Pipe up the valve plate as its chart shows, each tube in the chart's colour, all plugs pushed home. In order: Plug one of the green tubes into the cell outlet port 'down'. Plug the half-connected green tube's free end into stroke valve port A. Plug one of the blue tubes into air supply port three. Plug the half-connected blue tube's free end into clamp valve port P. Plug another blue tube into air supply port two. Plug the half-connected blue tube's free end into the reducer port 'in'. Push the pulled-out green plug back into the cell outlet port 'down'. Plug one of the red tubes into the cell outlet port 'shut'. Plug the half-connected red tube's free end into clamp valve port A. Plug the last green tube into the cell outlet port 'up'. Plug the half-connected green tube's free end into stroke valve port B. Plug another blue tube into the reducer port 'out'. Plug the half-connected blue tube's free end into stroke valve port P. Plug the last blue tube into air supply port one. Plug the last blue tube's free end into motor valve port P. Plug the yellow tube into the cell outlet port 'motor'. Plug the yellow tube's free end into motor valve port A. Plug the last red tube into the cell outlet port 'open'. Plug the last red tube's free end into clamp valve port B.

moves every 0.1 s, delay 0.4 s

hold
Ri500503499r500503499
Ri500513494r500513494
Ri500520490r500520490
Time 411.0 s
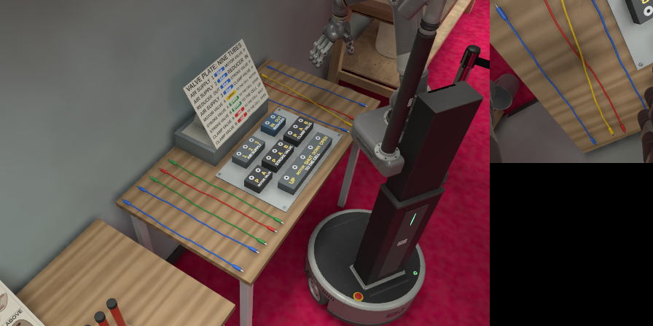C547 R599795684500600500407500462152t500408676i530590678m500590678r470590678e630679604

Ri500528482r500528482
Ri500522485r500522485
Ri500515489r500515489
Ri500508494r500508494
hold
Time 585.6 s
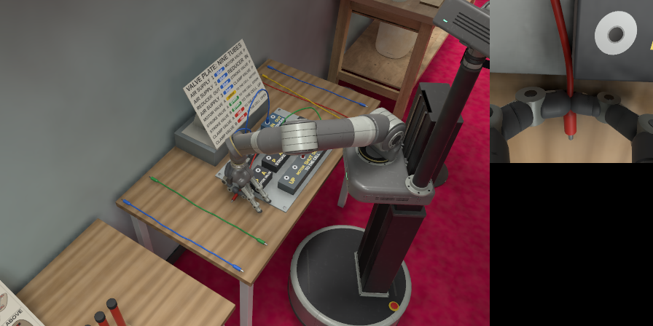C547 R494871549499600496583498444000t500488657i530625657m500506659r470619662e539736494

Rt500517489i500487510r500492505
Ri500487510r500492505
Ri500489508r500492505
R498500501i500492506m500474481r500492505
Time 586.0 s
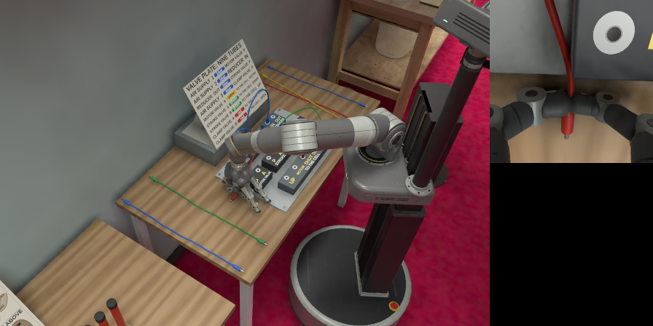C547 R494871549500600496583497444000t500488657i530622659m500506659r470611668e539736495

R498489501r500492505
R498478501i500492506r500492504
R500474500t500515490i500492505m500476483
R501478500t500512493i500492505m500481488r500495502
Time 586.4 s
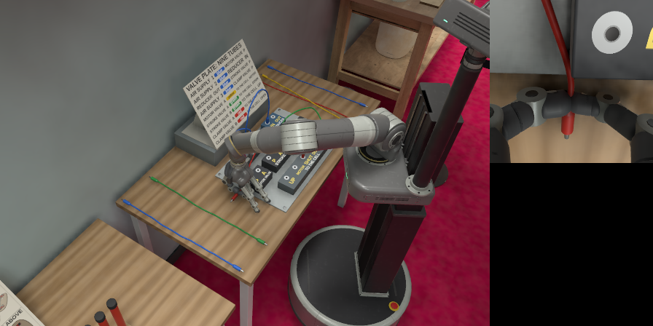C547 R494871549501600495583496444000t500489657i530620661m500507659r470607670e539735495

R500489500t500509495i500492505m500485491r500493503
R499497500t500508496i500492505m500488493
R500500500i500492505
Ri500492504m500487492r500499500
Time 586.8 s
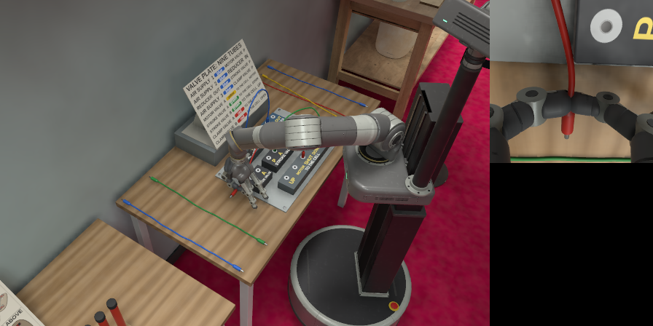C547 R493862549498600497583499444000t500489657i530610668m500507659r470598675e543728494

Ri500495502r500501499
Rr500502499
R500498500i500497501
R500486500500499500500
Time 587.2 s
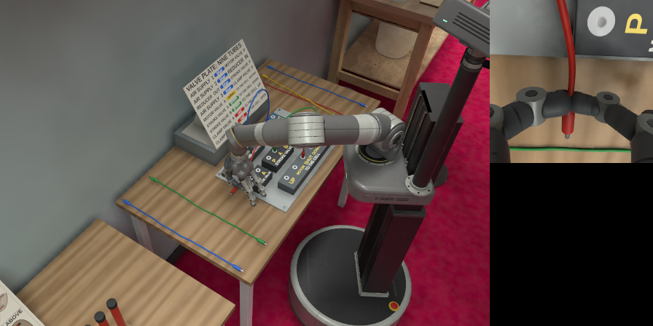C547 R493860549498600497583500444000t500488658i530601674m500507660r470592677e544728494

R500472501501498499500
R500459501501497499500
R500451501501496499500t500509494m500486491
R500446503502495499500t500511493m500483489
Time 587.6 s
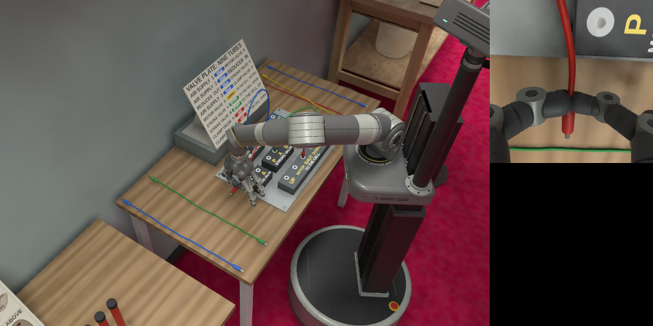C547 R493859549498600497583500444000t500488658i530596676m500507660r470594676e545726493

R500444504502494498500t500513492m500481487
R500444504502494498500t500514491m500478485
R500444505503494499500t500516490m500476483
R500445506503495499500t500517488m500473480
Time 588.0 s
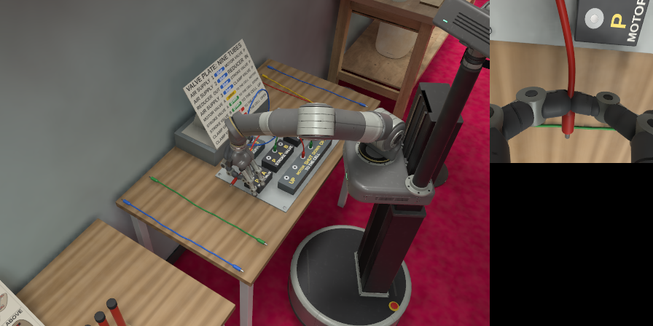C547 R493840550499600498586500449000t500488658i530595676m500507660r470594676e554714493

R500446506502495498500
R500453505501496498500
R500461505501497499500
R500471504501497499500
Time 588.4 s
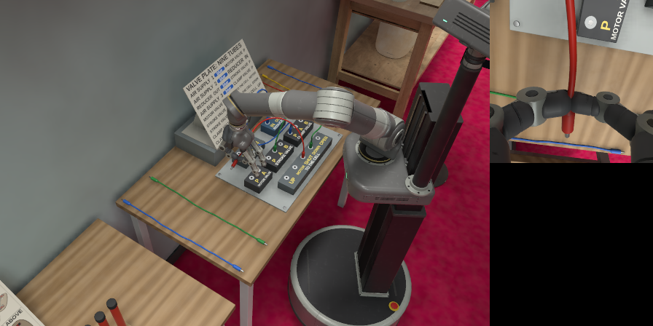C547 R494815552500600502590501457000t500489658i530595676m500507660r470594676e565703495

R500479502501498499500
R500490501
Rt500516489i500499500m500475482
R500500500t500513492i500496501m500480487r500497501
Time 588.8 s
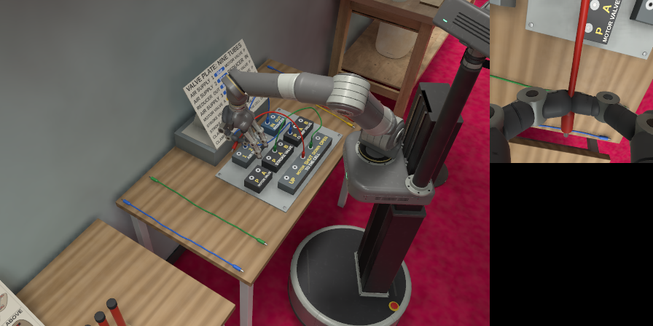C547 R494796554501600504592501462000t500489658i530595676m500507660r470594676e571696498

Rt500509495i500494502m500485491r500495502
Rt500508495i500498501m500487492r500497501
Ri500501500r500501500
Ri500503499 B493500500
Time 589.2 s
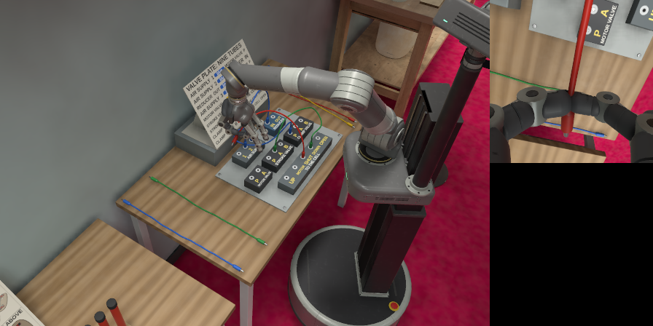C547 R494792555502600505593500463000t500489658i530594676m500507660r470594676e572695498

Rr500503499 B481500500
Ri500502499 B469500500
B459500500
B450500500
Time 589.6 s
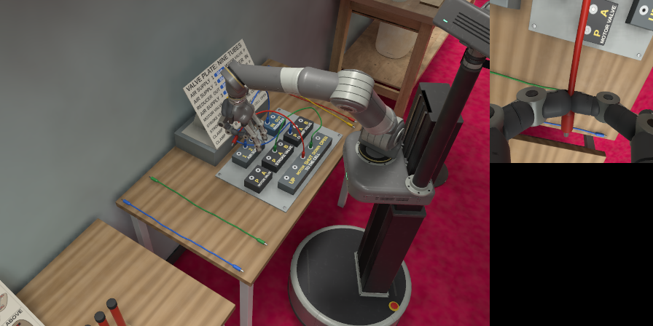C547 R494792555502600505593500463000t500488658i530592677m500507660r470592677e573695498

Ri500501500 B443500500
B439500500
B438500499
B438500499
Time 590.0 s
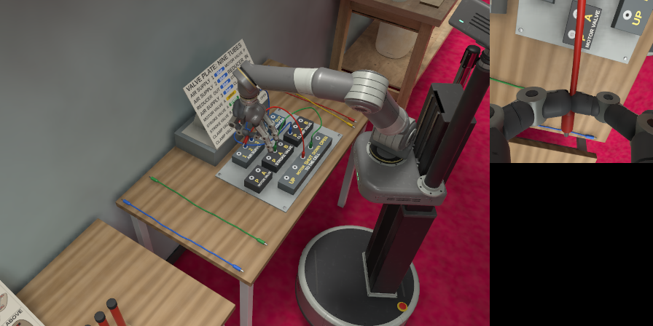C547 R509792554502600505593500463000t500488658i530593676m500507660r470594677e590695497

B441500500
B447500500
B456500500
B465500500
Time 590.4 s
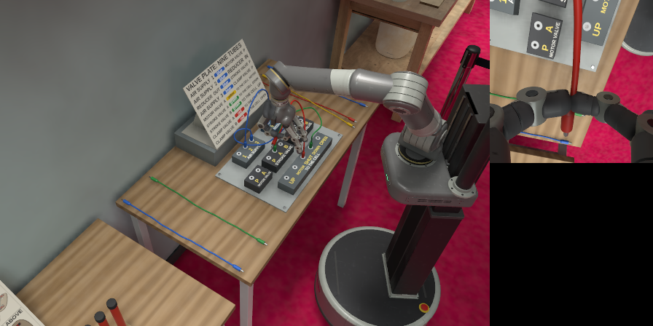C547 R536792552502600505593500463000t500488658i530595676m500507660r470594677e617695495

B476500500
B489500500
hold
hold
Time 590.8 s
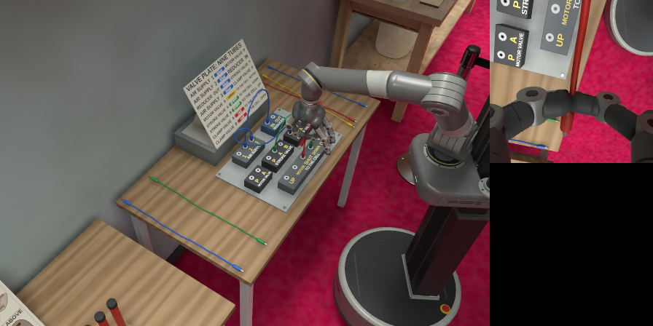C547 R559792551501600505593501463000t500488658i530594676m500507660r470594677e638695494

hold
hold
hold
hold
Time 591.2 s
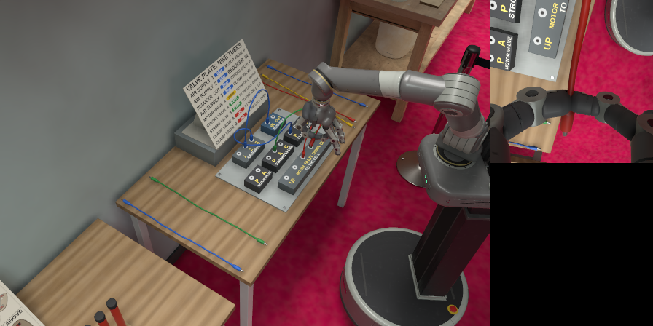C547 R562792550502600505593500463000t500488658i530594676m500507660r470594677e640695494

hold
hold
R504494513500493500500
R508488527500486500500
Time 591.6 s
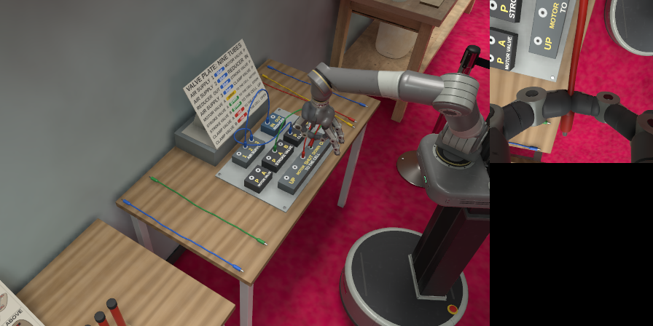C547 R563792550502600505593500463000t500488658i530594676m500507660r470594677e640695494

R512484539500480500500t500509495m500485491
R514483546501475500500t500511493m500482488r500501499
R514484546502473500500t500513492m500480486
R513485544503473500500t500514490m500478484
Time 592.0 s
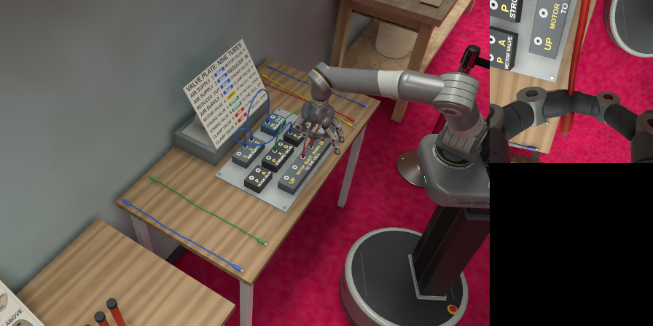C547 R564790554501600505595500470000t500488658i530594676m500507660r470594677e641692498

R512487543504473500500t500516489m500475482
R511490542505472501500t500517488m500473480
R511493540505472502500
R511494540505473503500
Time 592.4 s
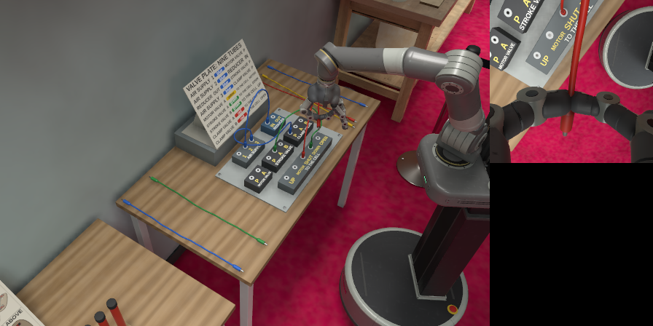C547 R570783574499600507600500508000t500489658i530594676m500507660r470594676e646685513

R511496539506474504500
R510498539507474505500
R508499538506474507500
R506499538506474508500
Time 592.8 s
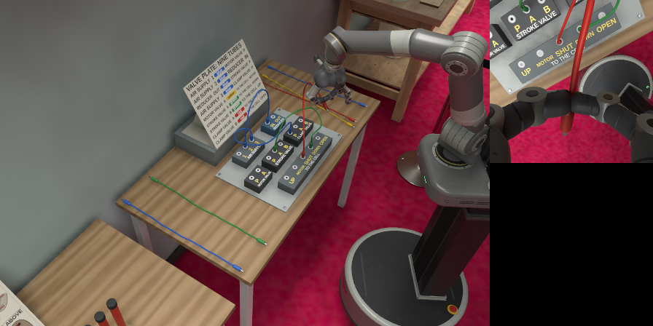C547 R575779592493599512587500549000t500489658i530594676m500507660r470595676e653680525

R502500536506476508500
R498501532505478509500
R492502529504479510500
R485502527503480510500
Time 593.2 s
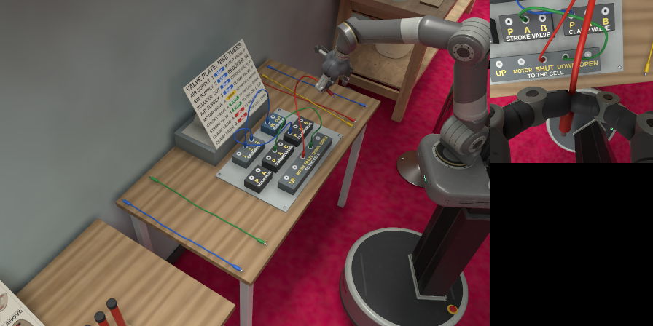C547 R578778609479597515560501580000t500489658i530594676m500507660r470595676e659677535

R479503523502480511500
R472504517501478513500
R468506513501477515500
R467512510500477516500
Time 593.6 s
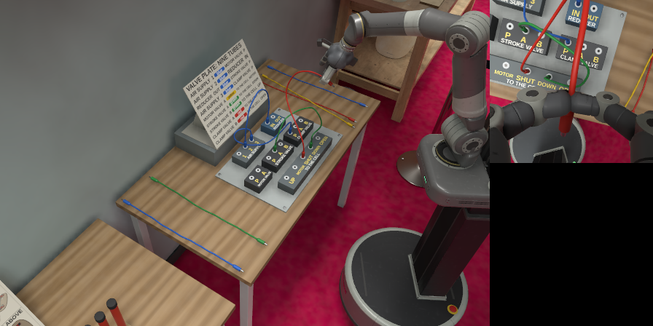C547 R576778623462592511529500596000t500489658i530594676m500507660r470595676e656679543

R468519508498477516500
R472528507496477517500
R478536506494478517500
R486542505492479516500
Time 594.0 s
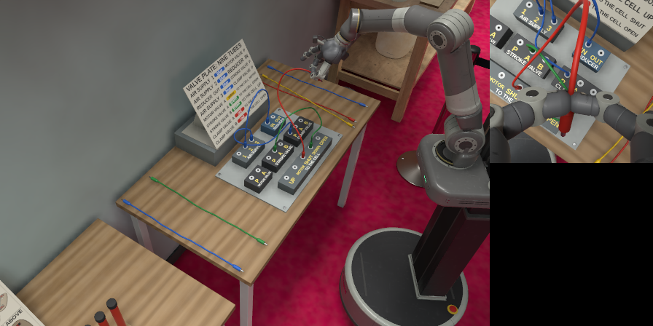C547 R564781631444583497494500600000t500489658i530594676m500506660r470595676e646685556

R490545503491480516500
R494551502492484513500
R498556501494489509500
R499559499e487545528
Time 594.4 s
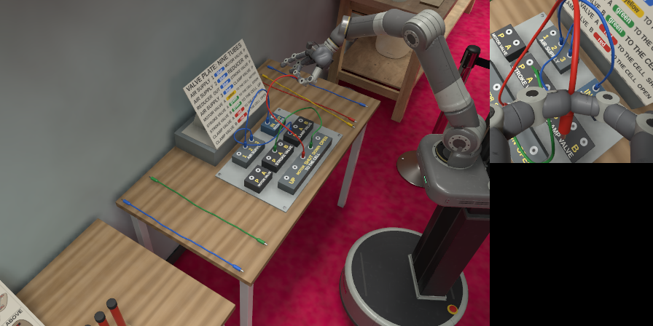C547 R553793633432567470460500592000t500489658i530594676m500506660r470595676e636700579

R500559499e487538518
R500553499e490533514
R500545500500501500500e493529512
R500533499e495522509
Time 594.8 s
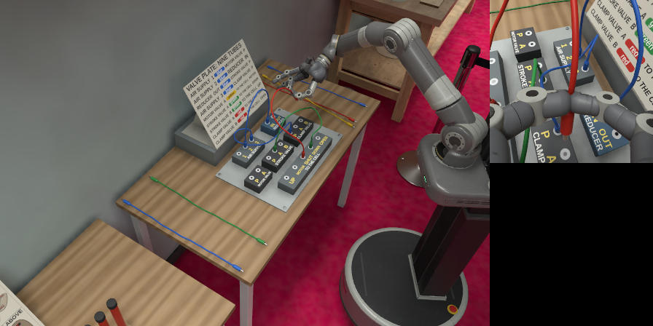C547 R551816634431552449441500580000t500489658i530594676m500506660r470595676e631722598

R500523499e496515505
R500511499
Rt500515490i500498500m500477484r500498501
R500500500500500500500t500511493i500495502m500482489r500495503
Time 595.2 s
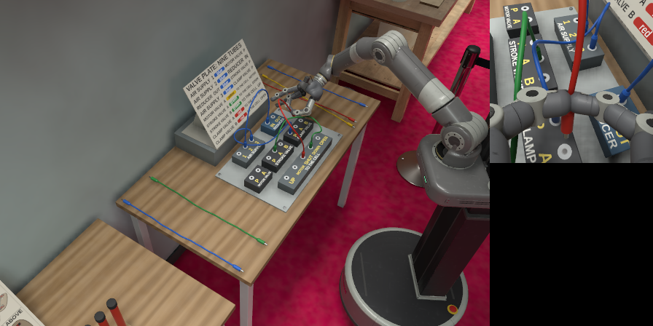C547 R551838634431552449441501580000t500489658i530594676m500506660r470595676e628735604

Rt500508495m500487492r500495502
Ri500499501r500498501
Ri500502499r500502499
Ri500503499
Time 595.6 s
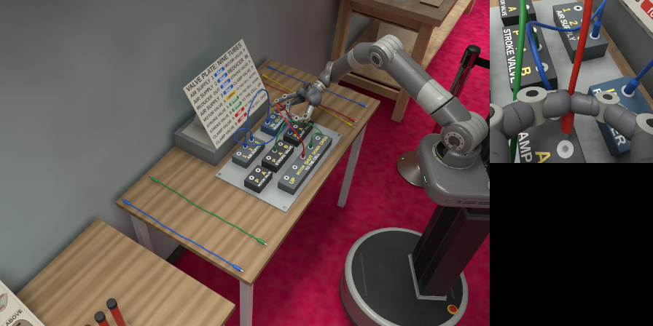C547 R551842634431552449441500581000t500489658i530593677m500506660r470594676e627737604

Ri500503499r500503499
Ri500502499
hold
hold
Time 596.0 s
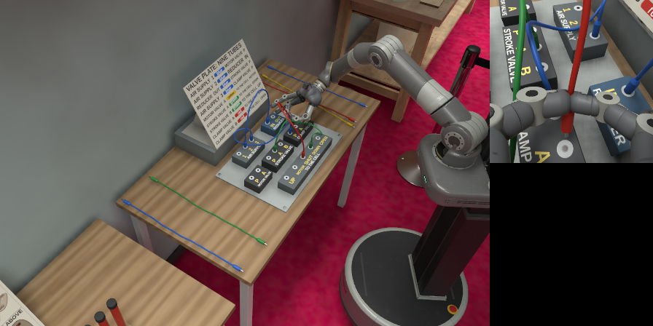C547 R551842634431552449441500581000t500488658i530591678m500507660r470592677e627737604

hold
hold
hold
hold
